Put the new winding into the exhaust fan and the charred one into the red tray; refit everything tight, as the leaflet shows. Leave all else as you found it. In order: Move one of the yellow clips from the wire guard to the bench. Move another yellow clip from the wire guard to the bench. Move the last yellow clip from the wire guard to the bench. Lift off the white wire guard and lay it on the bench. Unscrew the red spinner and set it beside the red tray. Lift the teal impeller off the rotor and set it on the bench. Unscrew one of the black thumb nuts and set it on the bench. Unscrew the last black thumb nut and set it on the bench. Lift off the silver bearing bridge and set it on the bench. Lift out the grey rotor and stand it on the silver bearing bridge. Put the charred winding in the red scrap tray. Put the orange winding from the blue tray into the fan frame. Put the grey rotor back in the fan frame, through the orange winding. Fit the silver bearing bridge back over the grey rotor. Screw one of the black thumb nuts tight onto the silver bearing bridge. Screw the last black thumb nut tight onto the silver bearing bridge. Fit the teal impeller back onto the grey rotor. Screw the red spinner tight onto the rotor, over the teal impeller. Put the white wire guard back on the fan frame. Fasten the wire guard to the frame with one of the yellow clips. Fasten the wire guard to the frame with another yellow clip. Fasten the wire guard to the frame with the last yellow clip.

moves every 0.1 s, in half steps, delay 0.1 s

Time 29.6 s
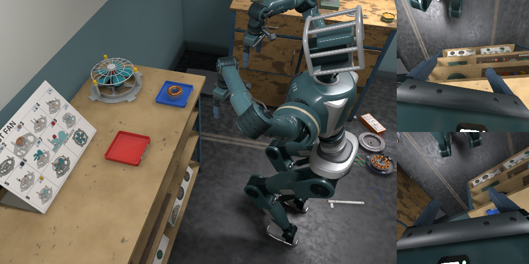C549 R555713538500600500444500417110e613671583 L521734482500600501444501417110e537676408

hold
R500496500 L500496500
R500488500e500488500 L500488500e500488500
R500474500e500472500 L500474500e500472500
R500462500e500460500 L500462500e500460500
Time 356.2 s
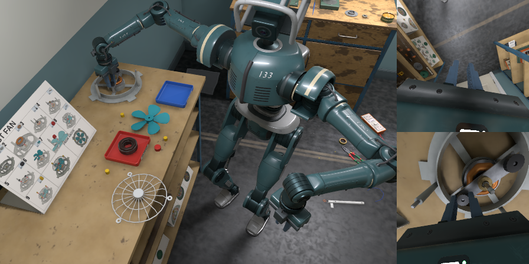C549 R389755548500600500559500581025e456679577 L557734353500600500559500419020e629688376

R503500499500618500500
R503500499500618500500
R503500499500616500500e501506503
R503500499500616500500
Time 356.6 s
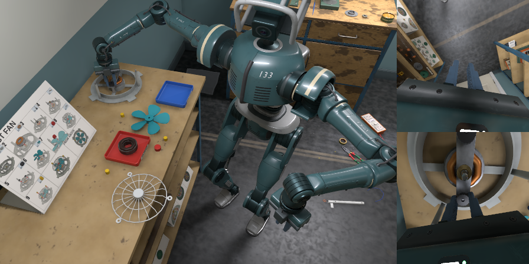C549 R389755548500600500600500510025e456678577 L557734353500600500559500419020e629688376

R501500498498608499510
R501500498498570499508
R501500498500528500500
hold
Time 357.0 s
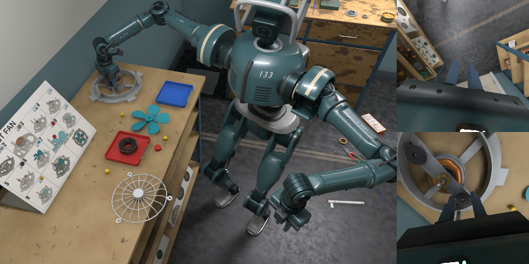C549 R390755548500600499582499443034e456679577 L557734353500600500559500419020e629688376

hold
hold
R500500500500454500500
R500500500500410500500
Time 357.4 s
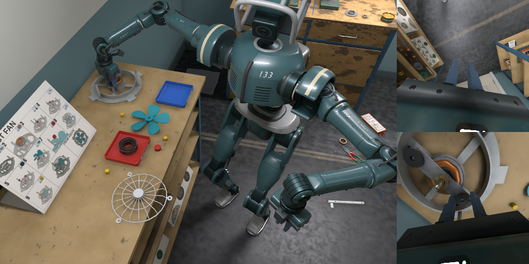C549 R390755548500600500582500443033e456679577 L557734353500600500559500419020e629688376

R500500500500390500500
R498500499500388500500
R500500500500388500500
R500500500500388500500
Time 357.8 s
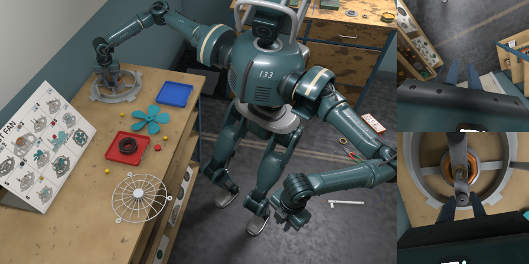C549 R390755548500600500598500518033e456679577 L557734353500600500559500419020e629688376

R500500500500388500500
R500500500500388500500
R500500500500388500500
R499500502500388500500
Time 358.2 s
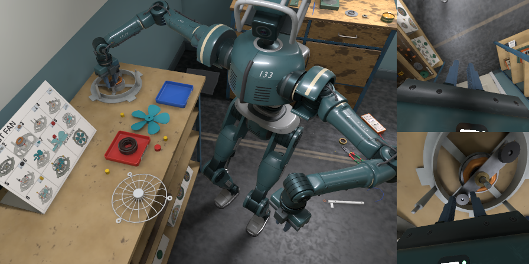C549 R390755548500600500555500583033e456679577 L557734353500600500559500419020e629688376

R500500500500388500500
R500500500500388500500
R500500500500388500500
R500500500500388500500
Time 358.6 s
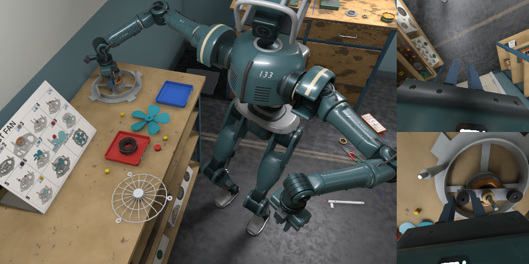C549 R390755548500600500478500598033e456679577 L557734353500600500559500419020e629688376

R500500500500388500500
R500500500500388500500
R500500500500388500500e499510502
R500500500500388500500
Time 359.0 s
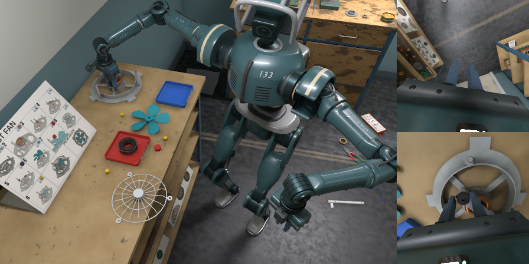C549 R390755548500600500415500552033e456679577 L557734353500600500559500419020e629688376

R500500500498388499500
R501500503500390500500
R500500500500390500500
R500500500500388500500
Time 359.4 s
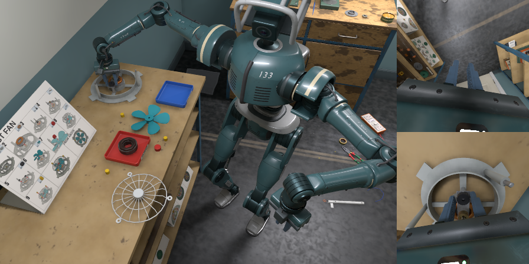C549 R390755548499600500403499475033e456680577 L557734353500600500559500419020e629688376

R500500500500388500500
R500500500500388500500
R500500500500388500500
R500500500500394500500
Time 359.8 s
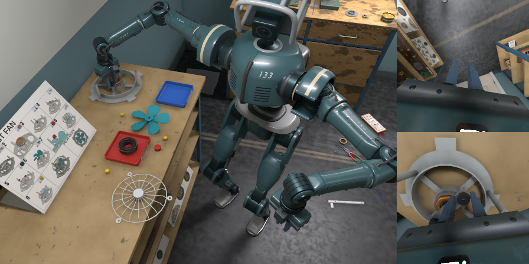C549 R390755548500600499451499413033e456679578 L557734353500600500559500419020e629688376

R500500500500432500500
hold
R500500500500496500500
R500500500500500500467
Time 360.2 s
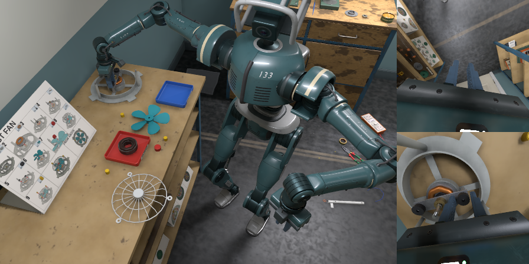C549 R390755548500600499489499401033e456679577 L557734353500600500559500419020e629688376

hold
R500500500
R500500500
hold
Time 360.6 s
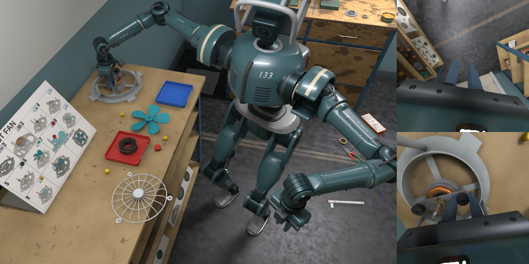C549 R390755548500600499489499401026e456679577 L557734353500600500559500419020e629688376

hold
R500500500500546500500
R500500500501592498500
R500500500501612498500
R500500500500614500500
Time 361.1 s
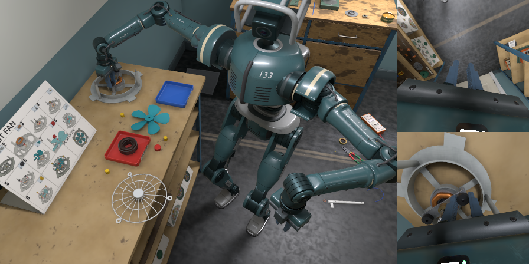C549 R390755548500600499450499413026e456679577 L557734353500600500559500419020e629688376

R499500502500614500500
R501500503501614498500
R501500503501616498500
R502500501501616498500e500504500
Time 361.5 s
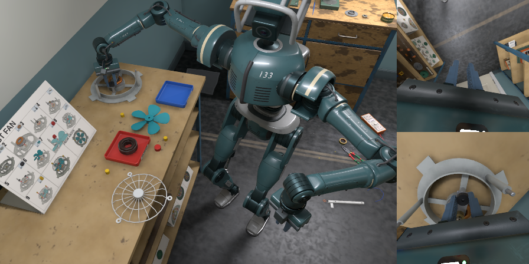C549 R389755548499600499403499477026e456679577 L557734353500600500559500419020e629688376

R502500501501614498500
R502500501501614498500
R502500501498616499500
R503500502498616499500
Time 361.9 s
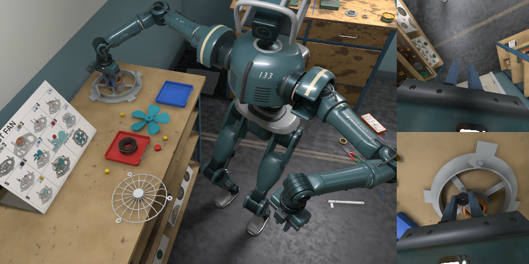C549 R389755548499600500417499556026e456679577 L557734353500600500559500419020e629689376

R503500502498614499500
R503500502499614497500
R504500500499614497500e501508503
R504500500498614499500
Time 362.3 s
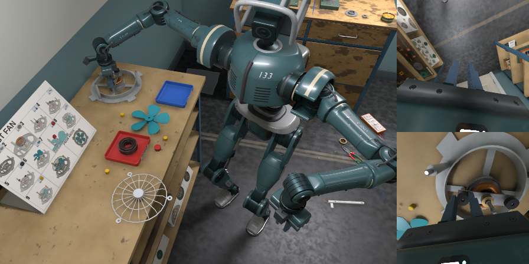C549 R389755548499600500485500599026e456679577 L557734353500600500559500419020e629689376

R504500500498614499500
R504500500498614499500
R503500499498616499500
R503500499498616499500
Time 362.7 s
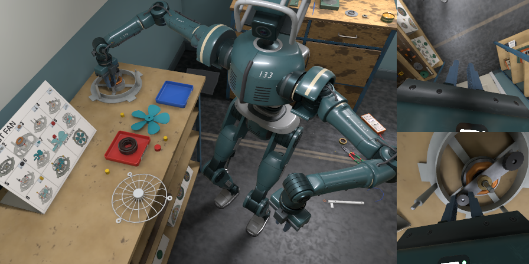C549 R389755548500600500562500579026e456679577 L557734353500600500559500419020e629688376

R503500499498614499500
R503500499498614499500
R503500499497614501500
R503500499499616502500
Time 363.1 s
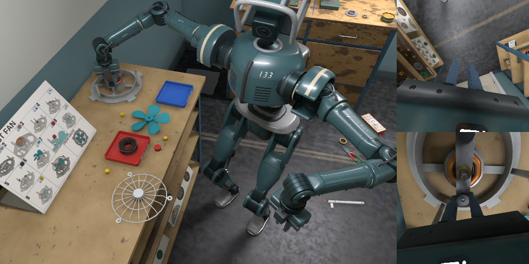C549 R389755548500600500600500509026e456679577 L557734353500600500559500419020e629688376

R501500498500616500500
R501500498500610500500
R501500498500574500500
hold
